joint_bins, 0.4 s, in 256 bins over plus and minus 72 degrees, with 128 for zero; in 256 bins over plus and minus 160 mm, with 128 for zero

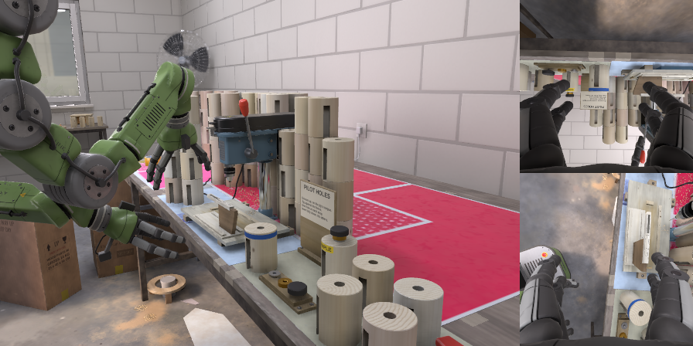R joints -4 -9 40 97 70 -138 84, 505 -96 243, 31 32 -90, 91 -36 19, 126, tips 18 -74 147, 18 74 147, -18 74 147, -18 -74 147. L joints -65 -28 35 80 -38 -49 -16, 388 -164 114, 77 -43 -46, 49 87 0, 106, tips 18 61 146, 18 -61 146, -18 -61 146, -18 61 146. Torso joints 736. Base. Camera -245 -853 466, 81 55 -22, 55 -83 -2

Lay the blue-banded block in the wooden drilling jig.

129 126 129 130 129 127 128 255 128 128 128 128 128 128 128 128 128 128 128 128 126 128 128 128 127 126 130 214 128 128 128 128 128 128 128 128 128 128 128 128 128 198 164 111
